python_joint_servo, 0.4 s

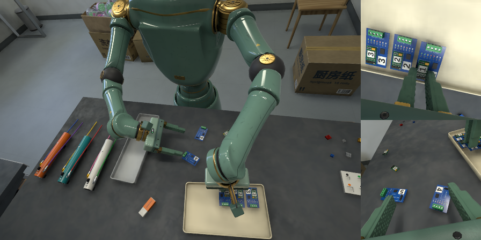R joints 75 -3 -59 53 -98 79 -89, 547 170 71, -23 85 -48, 97 25 -1, 82. L joints 102 35 -98 50 -118 104 -2, 646 360 40, -3 3 -100, 28 -96 -3, 15. Torso joints 248. Camera 820 384 664, -49 -34 -80, -36 92 -17
right.servo_j([1.317, -0.055, -1.024, 0.931, -1.713, 1.377, -1.554])
right.gripper.move(0.082)
left.servo_j([1.784, 0.610, -1.713, 0.864, -2.067, 1.815, -0.031])
left.gripper.move(0.015)
torso.move(0.248)

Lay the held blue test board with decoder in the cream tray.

left.servo_j([1.747, 0.615, -1.696, 0.869, -2.061, 1.770, -0.008])
left.gripper.move(0.000)
